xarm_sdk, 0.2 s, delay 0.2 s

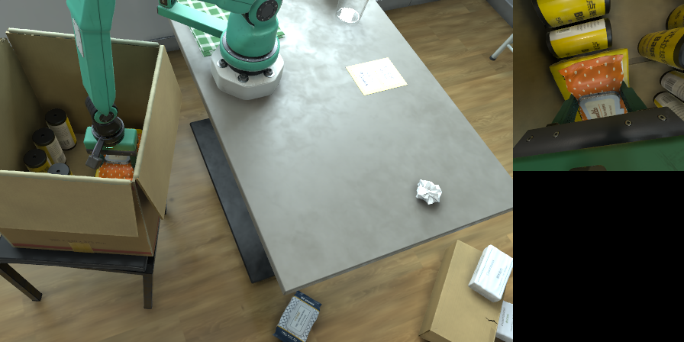R 289 -206 584, 0 0 -100, 41 -91 0, 68. Camera 742 255 1545, -52 -13 -84, -40 91 11
arm.set_servo_cartesian([289.4, -205.6, 583.7, -179.7, 0.2, 23.9])
arm.set_gripper_position(528)

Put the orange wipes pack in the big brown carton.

arm.set_servo_cartesian([289.5, -205.7, 564.8, -179.8, 0.1, 23.9])
arm.set_gripper_position(506)
